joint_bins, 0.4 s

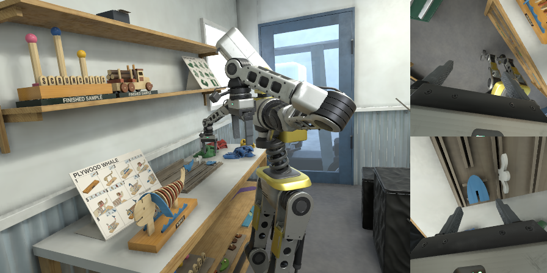R joints 69 99 -110 49 -58 63 -114, 146 -748 100, 0 1 -100, 82 -57 0, 75. L joints 163 84 -123 130 -58 115 -129, 248 328 390, 0 0 -100, 0 -100 0, 110. Torso joints 473. Base. Camera 506 1123 553, -17 -97 -18, -98 19 -9

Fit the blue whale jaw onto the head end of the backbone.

128 127 127 126 130 128 126 174 128 128 128 128 128 128 128 255 128 128 128 128
